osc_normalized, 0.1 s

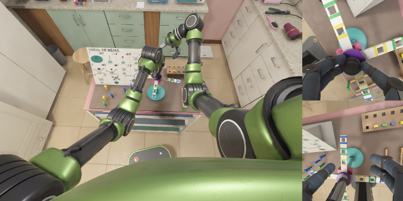R 675 -255 338, 9 13 -99, -29 -95 -15, 65, tips 0 -42 145, 12 41 147, -12 41 147. L 594 -168 263, -1 0 -100, 67 -74 -1, 27, tips 0 23 146, 12 -21 147, -12 -22 147. Base. Camera 96 -16 934, 43 -9 -90, -22 -98 0

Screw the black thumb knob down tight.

[0.000, 0.000, 0.000, 0.000, 0.000, 0.000, -0.04, 0.000, 0.000, 0.000, 0.000, 0.000, 0.000, 0.000, 0.000, 0.000, 0.003, 0.000, 0.000, -0.001, 0.007, -0.063, 0.82, 0.000, -0.010, -0.008, 0.000, 0.007, -0.007, 0.000, 0.008, -0.005, 0.000, 0.000, 0.000]
